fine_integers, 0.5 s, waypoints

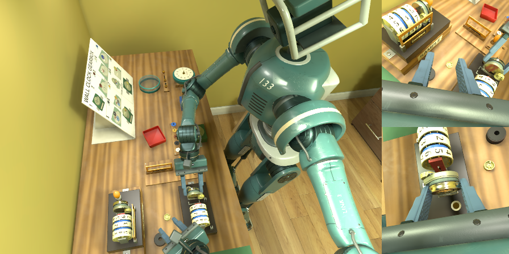R 356 197 86, 1 64 -77, 100 0 1, 48. L 455 332 167, 40 -72 -57, -87 -49 1, 38. Base. Camera 448 543 912, -13 -60 -79, -98 18 2
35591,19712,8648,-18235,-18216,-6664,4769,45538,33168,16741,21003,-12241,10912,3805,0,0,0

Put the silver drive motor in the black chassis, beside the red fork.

35628,19909,8048,-18261,-18138,-6706,4167,45558,33205,16759,21000,-12240,10915,3805,-30,33,-1
